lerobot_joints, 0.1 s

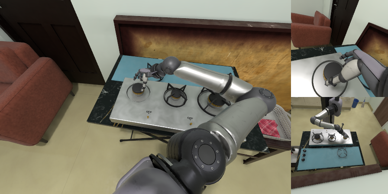R joints 104 104 77 126 -92 -46 44, 427 -270 854, 9 50 -86, 98 -19 -1, 52, tips 12 -4 105, 12 83 105, 5 37 58, -8 34 52. Torso joints 633. Base. Head -40 55. Camera 105 -49 1294, 44 -37 -82, -64 -77 0
{"j1.pos": 103.8, "j2.pos": 103.6, "j3.pos": 77.0, "j4.pos": 126.3, "j5.pos": -91.8, "j6.pos": -46.0, "j7.pos": 44.0, "grip.pos": 64, "thumb_x.pos": 12.4, "thumb_y.pos": -4.2, "thumb_z.pos": 104.6, "index_x.pos": 12.0, "index_y.pos": 82.8, "index_z.pos": 105.3, "middle_x.pos": 5.3, "middle_y.pos": 37.1, "middle_z.pos": 58.3, "ring_x.pos": -8.5, "ring_y.pos": 34.4, "ring_z.pos": 52.0, "t1.pos": 632.5, "forward.pos": 0.0, "left.pos": 0.0, "turn_left.pos": 0.0, "pan.pos": -40.0, "tilt.pos": 55.0}

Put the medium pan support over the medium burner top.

{"j1.pos": 106.5, "j2.pos": 99.4, "j3.pos": 80.4, "j4.pos": 118.3, "j5.pos": -86.3, "j6.pos": -53.3, "j7.pos": 38.3, "grip.pos": 63, "thumb_x.pos": 12.5, "thumb_y.pos": -4.6, "thumb_z.pos": 104.6, "index_x.pos": 12.1, "index_y.pos": 82.8, "index_z.pos": 105.3, "middle_x.pos": 5.3, "middle_y.pos": 36.4, "middle_z.pos": 61.5, "ring_x.pos": -8.5, "ring_y.pos": 34.1, "ring_z.pos": 53.9, "t1.pos": 632.5, "forward.pos": -0.2, "left.pos": -0.2, "turn_left.pos": 0.0, "pan.pos": -39.9, "tilt.pos": 55.0}
